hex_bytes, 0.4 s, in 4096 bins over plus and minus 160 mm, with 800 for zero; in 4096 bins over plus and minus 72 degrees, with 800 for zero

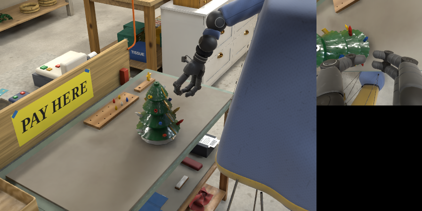R 78 900 1485, -42 90 -7, 68 37 63, 15, tips 0 -20 159, 15 18 161, -15 18 160. Base. Camera 1070, -2 54 84, 100 3 0

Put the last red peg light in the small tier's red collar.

BC27589B77AD7AEB2FE798008008008008008008008008008008007FF
